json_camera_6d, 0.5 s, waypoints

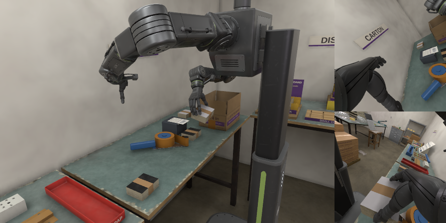R 175 -8 1051, 34 93 12, -54 30 -78, 81, tips 14 -13 102, 18 85 106, 2 95 104, -11 95 99, -24 84 88. L -184 -73 925, 2 79 61, 7 61 -79, 81, tips 12 29 91, 18 -107 92, 3 -108 94, -11 -108 90, -25 -103 72. Base. Camera 531, -4 -95 -30
{"right": {"position": [0.175, -0.008, 1.051], "rotation": [0.765, -0.204, -0.611, -0.544, 0.303, -0.782], "gripper": 0.081, "thumb": [0.014, -0.013, 0.102], "index": [0.018, 0.085, 0.106], "middle": [0.002, 0.095, 0.104], "ring": [-0.011, 0.095, 0.099], "little": [-0.024, 0.084, 0.088]}, "left": {"position": [-0.184, -0.073, 0.925], "rotation": [0.997, -0.059, 0.047, 0.073, 0.611, -0.788], "gripper": 0.081, "thumb": [0.012, 0.029, 0.091], "index": [0.018, -0.107, 0.092], "middle": [0.003, -0.108, 0.094], "ring": [-0.011, -0.108, 0.090], "little": [-0.025, -0.103, 0.072]}, "base": [0.000, 0.000, 0.000]}

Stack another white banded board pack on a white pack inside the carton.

{"right": {"position": [0.227, -0.071, 1.133], "rotation": [0.763, -0.213, -0.610, -0.542, 0.304, -0.784], "gripper": 0.075, "thumb": [0.009, -0.003, 0.104], "index": [0.017, 0.085, 0.106], "middle": [0.005, 0.081, 0.106], "ring": [-0.011, 0.089, 0.101], "little": [-0.023, 0.083, 0.088]}, "left": {"position": [-0.184, -0.073, 0.925], "rotation": [0.997, -0.058, 0.047, 0.073, 0.610, -0.789], "gripper": 0.081, "thumb": [0.012, 0.028, 0.091], "index": [0.018, -0.107, 0.092], "middle": [0.003, -0.108, 0.093], "ring": [-0.011, -0.108, 0.090], "little": [-0.025, -0.104, 0.072]}, "base": [0.000, 0.000, 0.000]}
